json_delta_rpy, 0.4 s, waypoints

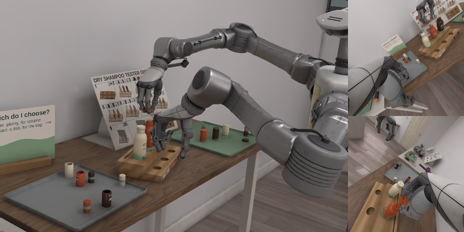R 680 -21 1050, 0 0 -100, 30 95 0, 21, tips 15 31 134, 26 69 135, 6 68 135, -11 46 60. L 497 351 1052, 0 0 -100, -94 34 0, 57, tips 13 -14 134, 26 -87 135, 7 -87 135, -11 -43 71. Base. Camera 213 1503 1497, 23 -93 -28, -96 -26 7

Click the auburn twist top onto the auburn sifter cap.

{"right": {"position": {"x": 0.1, "y": -3.3, "z": -19.2}, "rotation": {"roll": 0.8, "pitch": -0.6, "yaw": 0.0}, "grip": 0.06, "thumb": {"thumb_x": 1.0, "thumb_y": 29.5, "thumb_z": -10.4}, "index": {"index_x": -3.0, "index_y": -16.0, "index_z": -5.0}, "middle": {"middle_x": 0.0, "middle_y": -13.6, "middle_z": -6.1}, "ring": {"ring_x": 0.0, "ring_y": -0.3, "ring_z": -0.2}}, "left": {"position": {"x": -0.1, "y": 0.0, "z": 0.0}, "ring": {"ring_x": 0.0, "ring_y": 0.0, "ring_z": 0.1}}}
